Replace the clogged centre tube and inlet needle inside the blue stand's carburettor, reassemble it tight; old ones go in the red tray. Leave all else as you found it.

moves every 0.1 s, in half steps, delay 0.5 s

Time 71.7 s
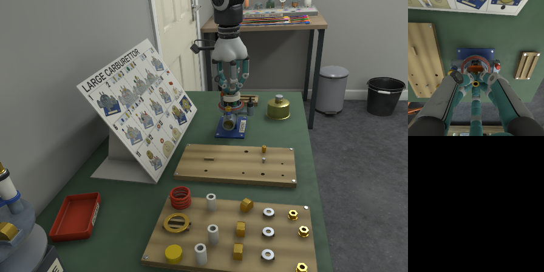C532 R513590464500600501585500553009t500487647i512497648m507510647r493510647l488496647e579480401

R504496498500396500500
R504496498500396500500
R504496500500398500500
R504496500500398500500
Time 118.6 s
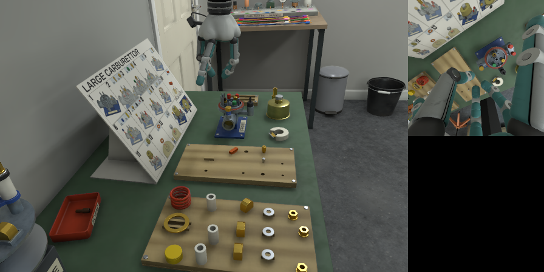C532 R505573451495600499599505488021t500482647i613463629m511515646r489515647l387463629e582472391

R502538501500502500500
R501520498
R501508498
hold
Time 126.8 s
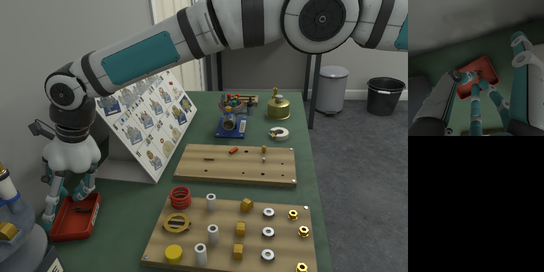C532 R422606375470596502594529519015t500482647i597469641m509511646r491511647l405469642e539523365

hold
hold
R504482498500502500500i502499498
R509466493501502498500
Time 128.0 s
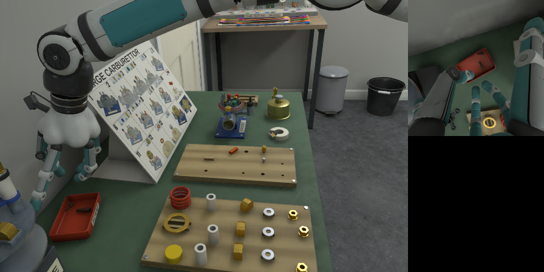C532 R427589372473596502595526516023t500480647i611464631m512516646r488515646l387464629e543508363

R603486534498506492500
R604496537498506492500
R602506540498506492500
R599514541500506493500
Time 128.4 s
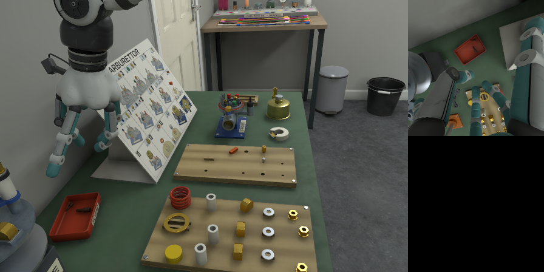C532 R443574373477597502597522512023t500480647i612464630m512516646r488515646l387464629e554488363

R599520541499506495500
R599524541499506495500
R596530541498506492500
R592536541498504492500
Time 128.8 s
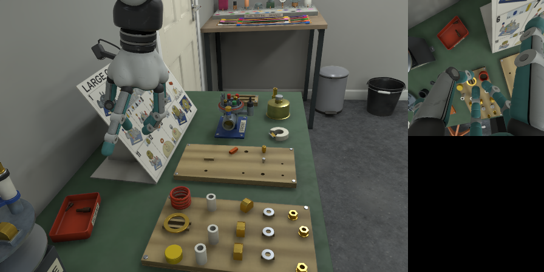C532 R466571381483598501598517507023t500480647i612464630m512516646r488515646l387464629e569473365

R589540542500504493500
R589544542500506493500
R587550541500506493500
R585554541500506493500
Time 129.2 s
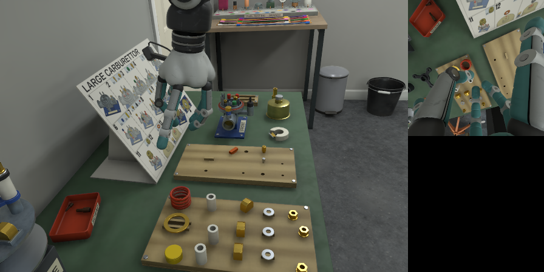C532 R487577390487599501599513502023t500480647i612464630m512516646r488515646l387464629e581465367

R580560538500506493500
R574564535500506493500
R563570531500506493500
R550570525501506494500
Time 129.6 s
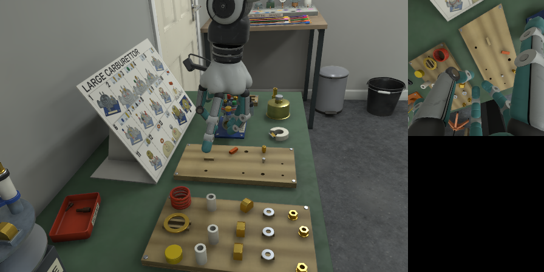C532 R507586399492600500600508498023t500480647i612464630m512516646r488515646l387464629e588462370

R531554514500506496500
R515534507
R506516501
hold
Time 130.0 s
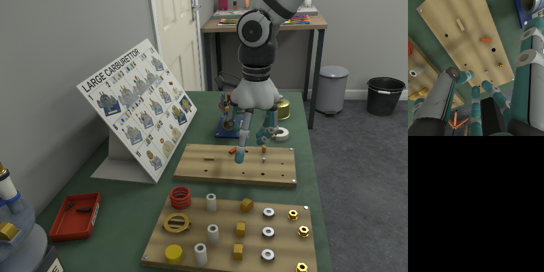C532 R524601407497600500600503493023t500480647i612464630m512516646r488515646l387464629e588463375

hold
hold
R502498501
hold
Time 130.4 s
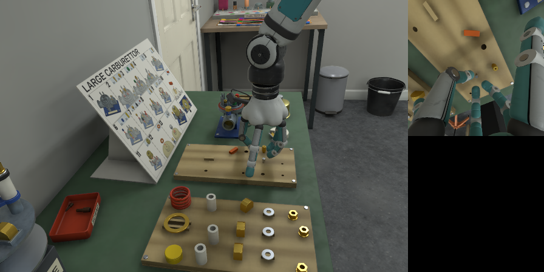C532 R529611410500600500600500490023t500480647i612464630m512516646r488515646l387464629e583467380

hold
R500498500
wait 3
R503510502
R503520502
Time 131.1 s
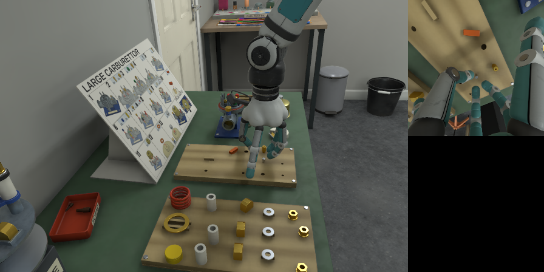C532 R529612410500600500600500490023t500480647i612464630m512516646r488515646l387464629e583467380

R503524502
R504522500
R504514500
hold
hold
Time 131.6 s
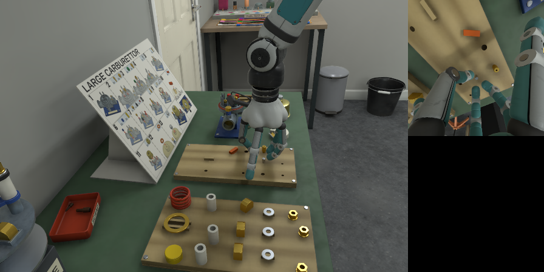C532 R529613410500600500600500490023t500480647i612464630m512516646r488515646l387464629e582468381

Rt500504500i501500499m498498500r502498500
Rt500505500m497496500r503497500
Rt500505500r503496500
Rt500505500i502499498m497496500r503496500
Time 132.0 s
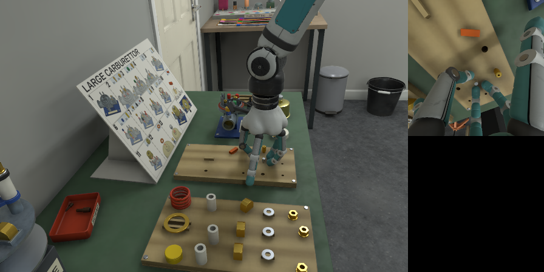C532 R529617410500600500600500490023t500481647i612464630m512516646r488515646l387464629e580470382

Rt500505500m497496500r503496500
Rt500505500m497496500r504496500
Rt500505500m497496500r504495500
Rt500500499m497496500r505495499
Rt500500499m499499499r506493499
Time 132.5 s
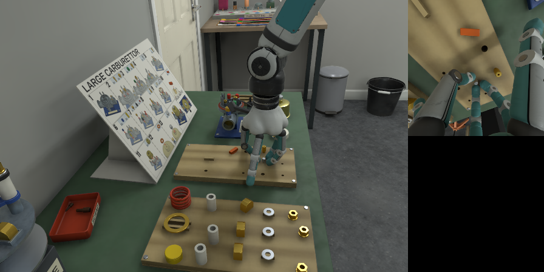C532 R529617410500600500600500490015t500486647i611464631m509513647r490513647l387464629e580470382

Rr506492500
Rt500507497m497496497r504495496l501500501
R498506503502500501500t500511495i497501502m494492496r506493493l504501504
Rt500513493i494502505m493490494r507491490l506502505
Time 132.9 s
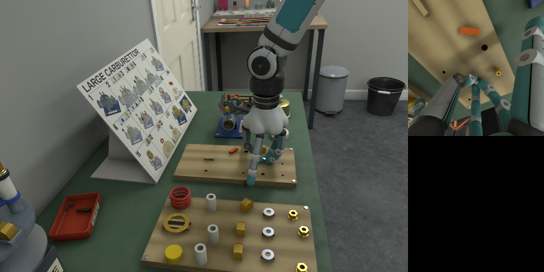C532 R530617410500600500600500490008t500490648i612464630m507509647r492511648l387464629e580470382

Ri492502506r506492493l507502506
Ri495502504l506502505
Ri498501502l506502505
Rm495490494l506502505
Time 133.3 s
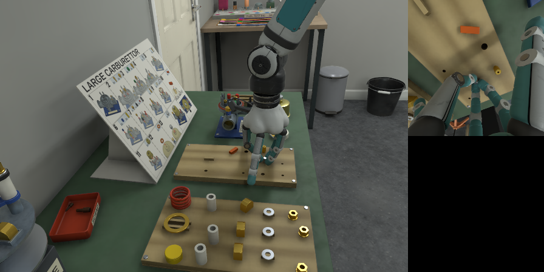C532 R530616410500600500599500490004t500490647i612464630m506508647r494508649l388464630e580470382

Ri500500499
hold
Ri498501501
R501500498i494502504
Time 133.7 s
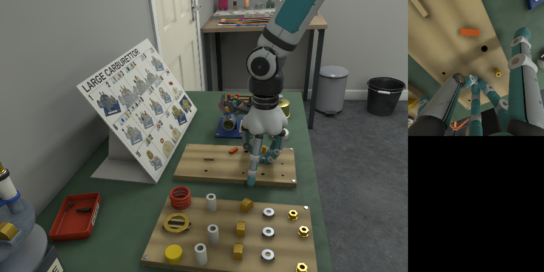C532 R529617410500600500599500490003t500491647i600468640m505508647r494508647l395466636e579470382

R501498498
R501494498
R503484499t500510495m495491494r504494496
R503474499t500508496m496492495r504495497
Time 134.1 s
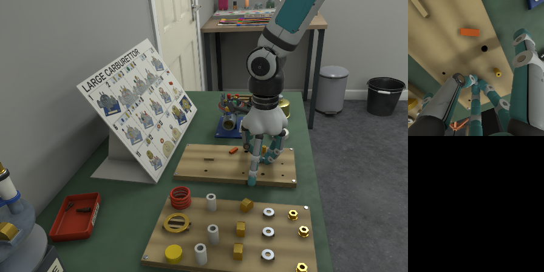C532 R529617410500600500599500490003t500491647i599468640m506508647r494508647l400468640e579470382

R499462509
R493450524500502500500t500509495
R486440543500504500500
R479438562
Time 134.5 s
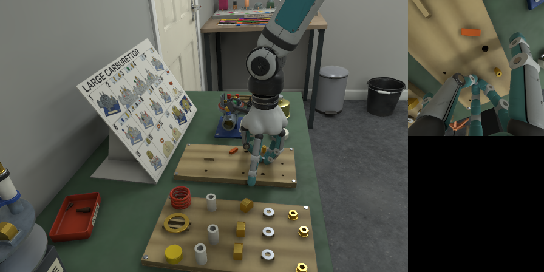C532 R529616410500600500599500490003t500491647i594470644m506507647r494508647l400468640e580470382

R474440575500504500500
R472446581
R471450583500502500500
R471452583500504500500
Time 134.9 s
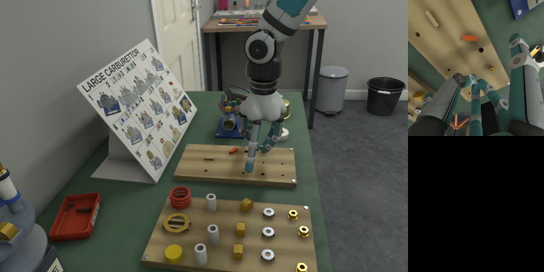C532 R528607413500600500599500489003t500490647i593470644m506507647r494508647l400468640e584467380

R470458585
R468464588500502500500
R469472591500504500500
R469482591m496491495r504495497
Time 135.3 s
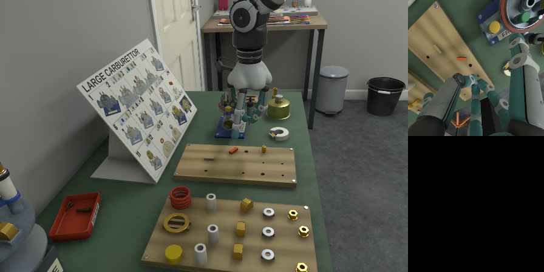C532 R522595430500600500599500487003t500490647i593470644m506507647r494508647l400468640e586467384

R473500577502504501500
R481524554t501510494m496490494r504495496
R490536532t501512493m495490493r504494495
R497532512t501509494m496491494r503496497
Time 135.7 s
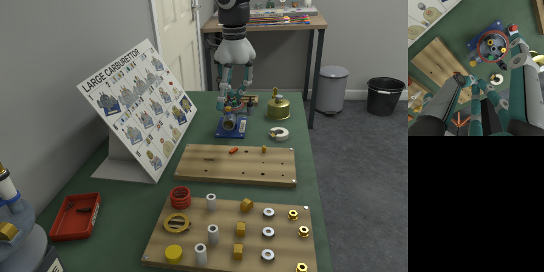C532 R514586449500600499599500484003t500490647i593470644m506507647r494508647l400468640e583472391

R502520501t501509495r502496498
R502508497t501509495
R501500498t501509495
hold
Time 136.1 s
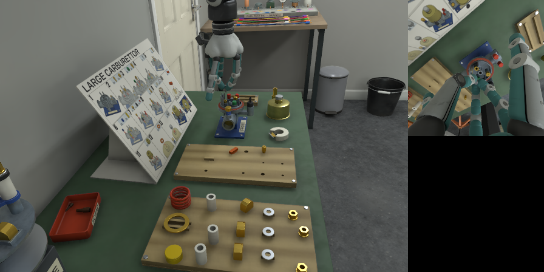C532 R509588464500600499598499482003t500491647i593470644m507507647r494508647l400468640e577481401

hold
R503500499
R503502499500502500500
R503504499
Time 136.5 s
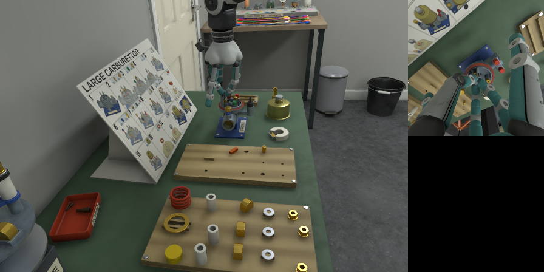C532 R508593465500600500598500482004t500490647i593470644m507507646r493508647l400468640e575484403

R503506499
R503508499
R501510498
R501510498
R503510499
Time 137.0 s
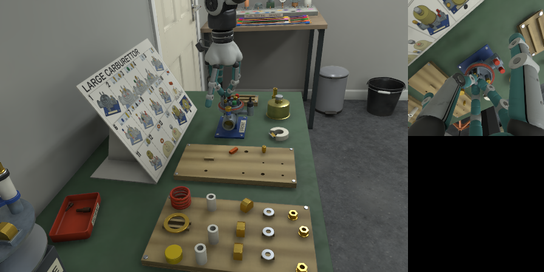C532 R508593465500600500598500481004t500490647i593470644m507507646r493508647l400468640e575484403

R503510499
R503510499
R503510499
R503506499
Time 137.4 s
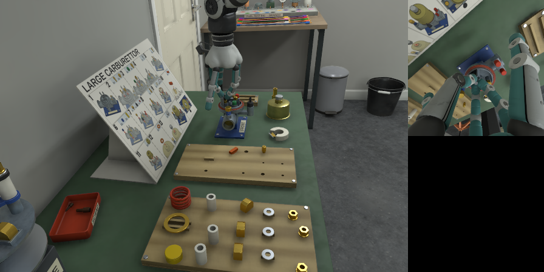C532 R508595465500600500598500481004t500490647i593470644m507507646r493508647l400468640e575485403

R503498499t501511494m494490494r504496497
Rt501511494r504495497
Rt501511494
Rt501511494m494489493
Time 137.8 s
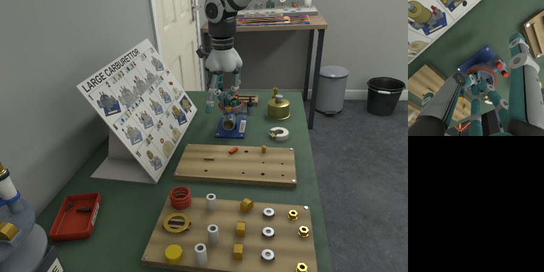C532 R508598465500600500598500481003t500491647i593470644m506507646r493508647l400468640e574486404

hold
hold
Rt501508495m496492494r503496497
Rt500503498m498497498r501499499
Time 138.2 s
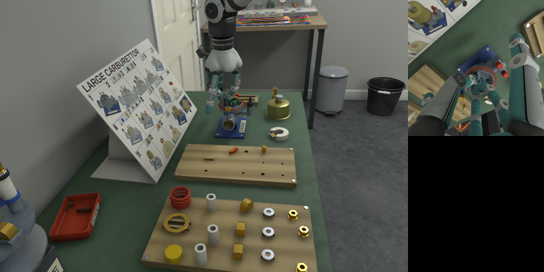C532 R508598465500600500598500481003t500491647i593470644m506507647r494508647l400468640e574486404

Rt500499500m500501500r500501500
hold
Rt500499500m501501500r499501500
Rr499501500
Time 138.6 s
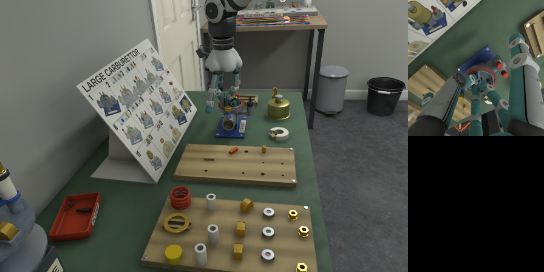C532 R508598465500600500598500481003t500491647i593470644m506507647r494508648l400468640e574486404

Rt500497500m502502500r498503500
Rt500493500i506498496m504505500r496507500l496499497
Rt500489499i511496493m504507500r494510499l493498495
Rt500493499i514495490m503505500r494509499l493498495
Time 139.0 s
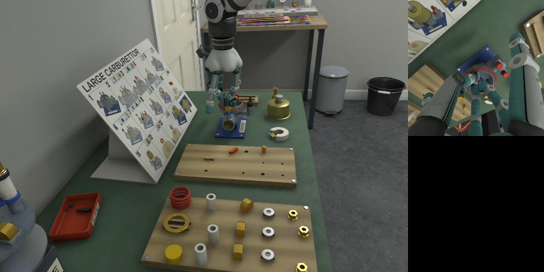C532 R508598465500600500598500481006t500489647i593470644m507509647r493509648l400468640e574486404

Rt500498500i512496490r497504500l493498494
Ri508497493m501502500r498503501l495498495
R503496499i507498494l494498494
R503488499i507498494r499502502l493497493
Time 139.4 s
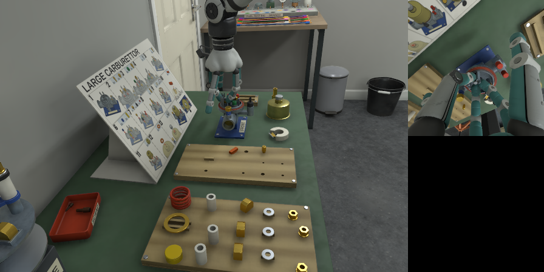C532 R508598465500600500598500481014t500484647i596469642m509512647r491512647l399467639e574486404

R503476499500498500500i503499497r499502502
R504458498500494500500r501500501l494498494
R506442490500488500500i501499498r501498500l496499496
R518436466500476500500i503499497
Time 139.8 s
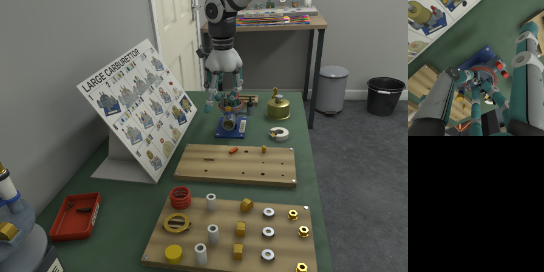C532 R508598465500600500598500481023t500480647i608465634m511515646r488516645l393465635e574486404

R532442442500466500500
R541460424500462500500r501499500
R546482416500464500500
R547504414498466499500
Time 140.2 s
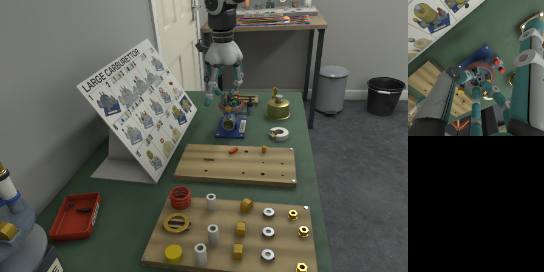C532 R509591464500600500599500484025t500480647i610464631m511516646r487518647l390464632e576484403

R547520414498466499500
R547536418498466499500
R543548425500466500500
R536564436500468500500
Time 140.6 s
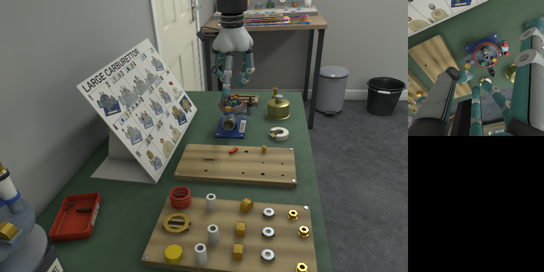C532 R516581451500600501600500510024t500480647i612464630m511516646r488516647l390464632e583472393

R529576448498468499500
R522580464497470501500
R515576479499474502500
R509556489500482500500
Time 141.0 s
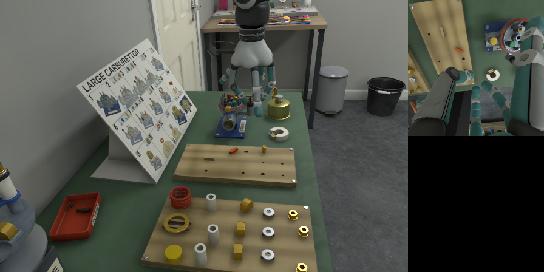C532 R526587432500600500593500536023t500480647i612464630m511516646r489516647l390464632e591464383

R505534496500490500500
R503514499
hold
hold
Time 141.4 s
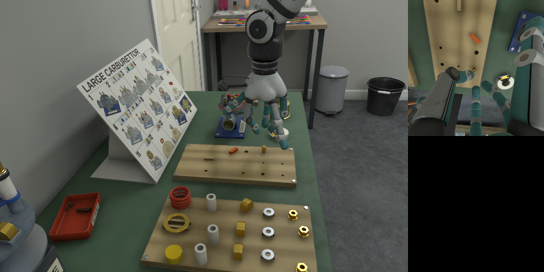C532 R531604422500600500582500557023t500480647i612464630m511516646r489516647l390464632e588465382

R502510501
R502522501
R502526501
R503522502
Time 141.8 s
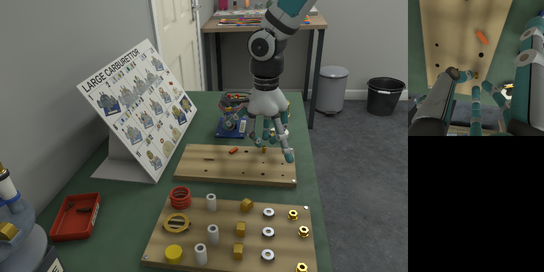C532 R531610421500600500578500562023t500480647i612464630m511516646r489516647l390464632e584468385

R503514502
hold
hold
hold
Rt500504500i501500499m498497500r503496500l497499497
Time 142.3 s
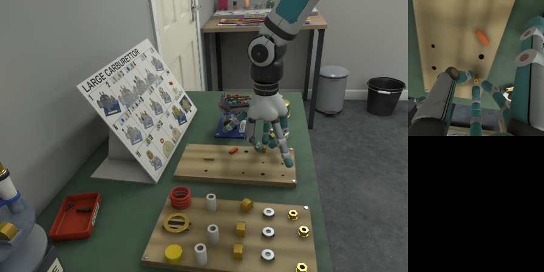C532 R531614421500600500579500562023t500480647i612464630m511516646r489516647l390464632e582470387

Rt500505500m497496500r503495500
Rt500505500m497496500r504495499
Rt500505500m497496500r504495499
Rt500505500m497496500r504495500
Rt500505500m497496500r503496500
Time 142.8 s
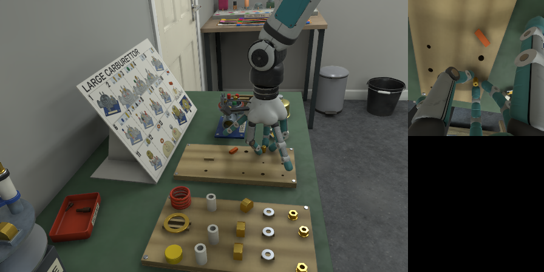C532 R532616422500600500579500562023t500480647i612464630m511516646r489516647l390464632e581471387

Rt500500499m497495499r500500499
Rm497496499
Rt500507497i501499499m497496498r504494497
Rt500512495i498500501m496495496r507492496l501500500
